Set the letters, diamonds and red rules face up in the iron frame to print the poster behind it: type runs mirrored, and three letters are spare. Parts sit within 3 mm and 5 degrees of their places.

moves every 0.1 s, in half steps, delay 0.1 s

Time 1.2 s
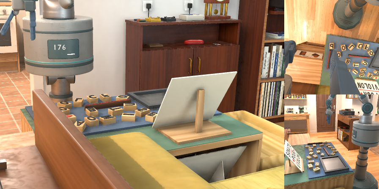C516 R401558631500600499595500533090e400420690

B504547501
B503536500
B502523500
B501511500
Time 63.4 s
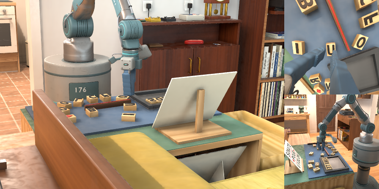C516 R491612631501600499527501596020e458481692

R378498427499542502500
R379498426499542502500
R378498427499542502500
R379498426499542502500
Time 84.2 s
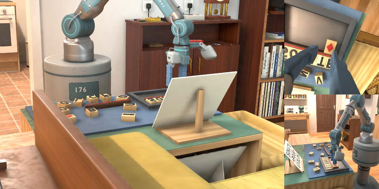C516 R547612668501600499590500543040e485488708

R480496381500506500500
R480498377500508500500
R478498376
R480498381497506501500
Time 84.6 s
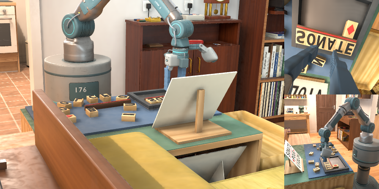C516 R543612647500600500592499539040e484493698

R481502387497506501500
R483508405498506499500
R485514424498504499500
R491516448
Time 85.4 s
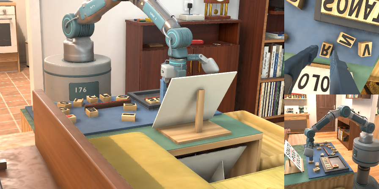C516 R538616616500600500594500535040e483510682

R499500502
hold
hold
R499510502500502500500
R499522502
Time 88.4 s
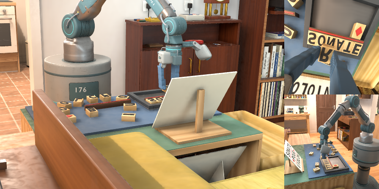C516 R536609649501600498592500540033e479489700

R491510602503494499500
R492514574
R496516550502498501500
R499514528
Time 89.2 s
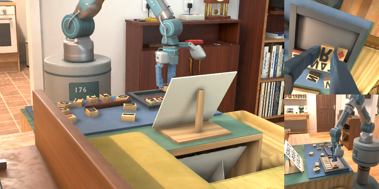C516 R535613671500600499590500544033e480482711

hold
hold
R497508501
R497518501
R497530501500498500500
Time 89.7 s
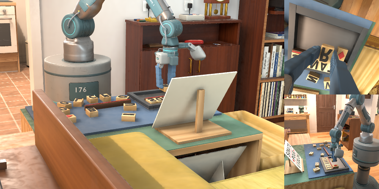C516 R535615671500600499590500544033e480483710

R500532500
R499530497
R501522496
R499510497
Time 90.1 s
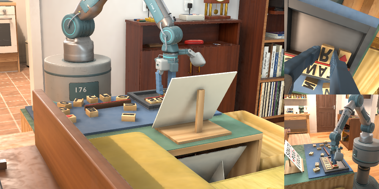C516 R535621670500600500590500544033e483486708

R500504500498500499510
R499500502498500499507
R499498502
hold
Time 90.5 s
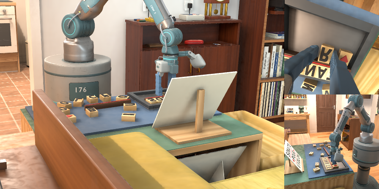C516 R536623670501600499590500544040e484487707

hold
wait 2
R499478502
R498458499
R489446491500504500500
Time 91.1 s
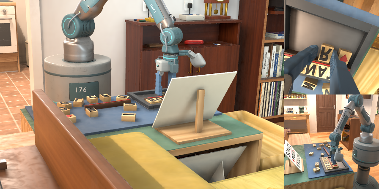C516 R536621670501600499590500544040e484487708

R475452479500506500500
R455464456500512500500
R435476436500518500518
R418488418500524500500
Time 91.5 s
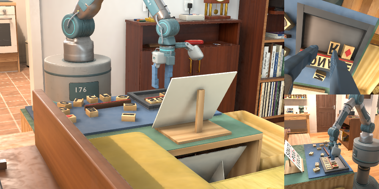C516 R530612664501600499592500539040e478482708

R410494410500526500500
R409498409500526500500
R411502413500524500500
R424508426499520502500
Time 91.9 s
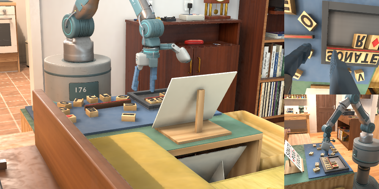C516 R512612646501600499598499522058e469481700

R440514442499516502500
R460516462499510502500
R475516476499506502500
R488510490
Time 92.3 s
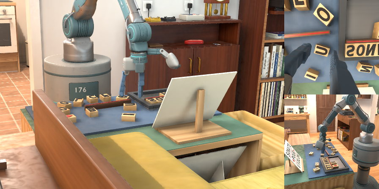C516 R501615635501600500599499512058e463484692

R495506497
hold
R499500502
hold
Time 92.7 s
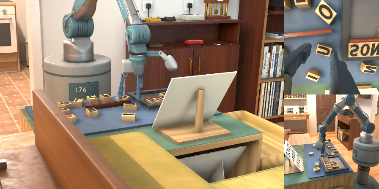C516 R500616634500600499599500511058e463485691

hold
hold
R500510500
R500522500
R500530500
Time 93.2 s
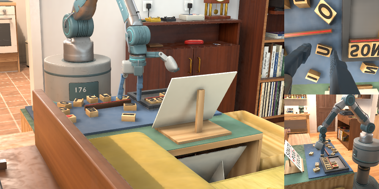C516 R501618634500600499599500511058e464485690

R497528501
R496522502
R496514502
hold
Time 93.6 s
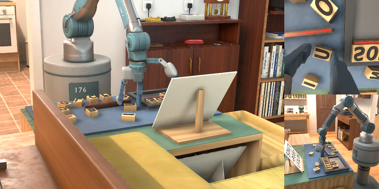C516 R500624634500600499599500511058e465489688

hold
hold
R497498501498502499483
hold
R499498502500500500500
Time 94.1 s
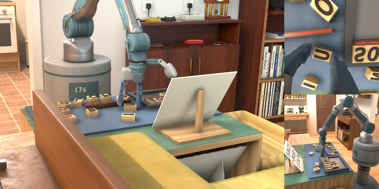C516 R500624634500600499599500511058e465489687

hold
hold
hold
R497492501
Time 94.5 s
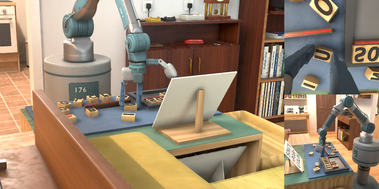C516 R500624634500600499599500511049e466489687

R497472501
R499450502500498500500
R502432508500490500500
R505430518500478500500
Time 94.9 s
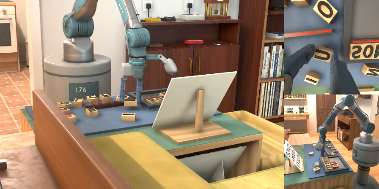C516 R500618634500600499599500512049e464486689

R513444535500456500500
R519464548501436498500
R524482561503420499500
R524492569502410501500
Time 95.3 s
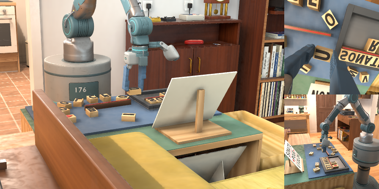C516 R503609641501600499589500545049e462479697

R527498572500406500500
R527498572501406498500
R528496571503406499500
R527498572502406501500
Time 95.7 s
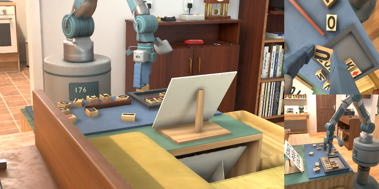C516 R509608655501600499543500590049e464476705

R526500570502408501500
R524502566501414498500
R519508555501428498500
R514512545500442500500
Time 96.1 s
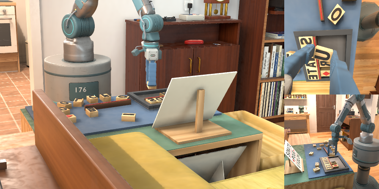C516 R515609669501600499481501598049e467474711

R509516530500460500500
R505514518500476500500
R501510510501488498500
R499506504
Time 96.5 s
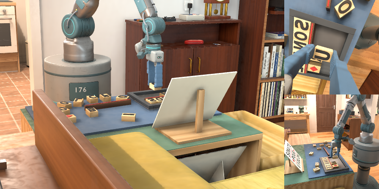C516 R517612674501600499457501590049e470475713

R499502502500500500500
hold
hold
hold
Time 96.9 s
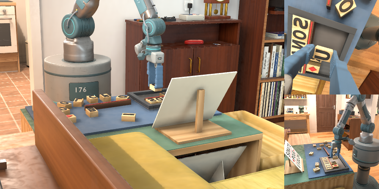C516 R517613675501600500456501590049e471475713

R497508501
R496518499
R496530499
R499532502
R509528508
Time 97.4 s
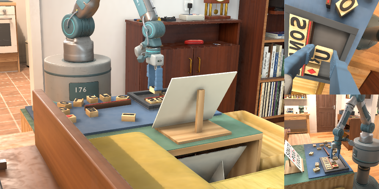C516 R517617674501600500456500590049e472477711

R520516513
R528508516
R531502515
R529500514
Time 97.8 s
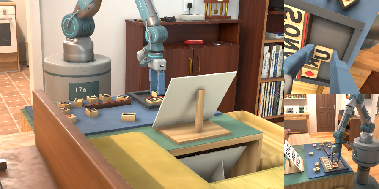C516 R521622676500600500456501590049e477480710

R526500515
R517500511
R508498505
R501498503
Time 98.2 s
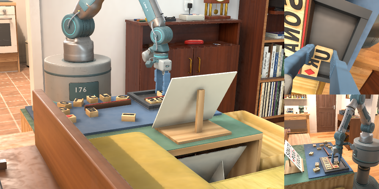C516 R526622679500600500456501590049e480481712

R499500502500498500510
R499500502500498500504
R499498502
hold
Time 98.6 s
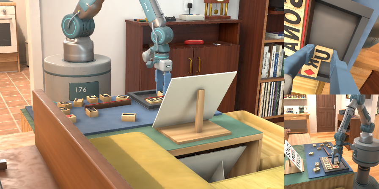C516 R527623679500600500455500589050e480482712

hold
hold
R497496501
R496486502
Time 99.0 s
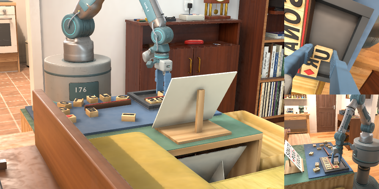C516 R527623679501600500455500589053e480482712

R496478502
R503482492
R508494481
R513500473
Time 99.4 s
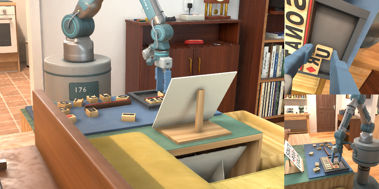C516 R527620678501600500455501589053e479480712

R513498473
R508496481
R503498488
hold
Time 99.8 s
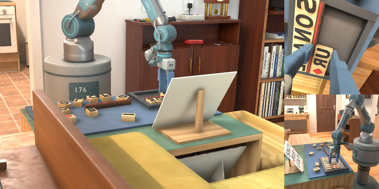C516 R529620674500600500455500589053e480483710

hold
R497488505
R493478507498502499500
R482464505500506500500
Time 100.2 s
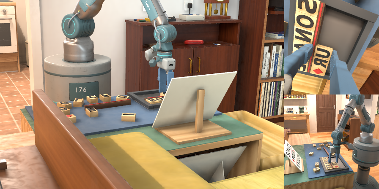C516 R529619674501600500455500589053e480482710

R469458499500514500500
R446464488500526500500
R421476482500538500493
R398488476500548500500
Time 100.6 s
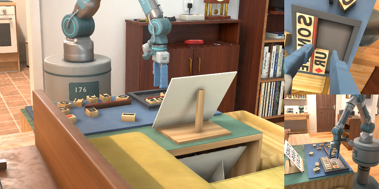C516 R521613673501600500467501595053e474477712

R388494474500552500500
R386498473500552500500
R392502475499550502500
R409508479499544502500
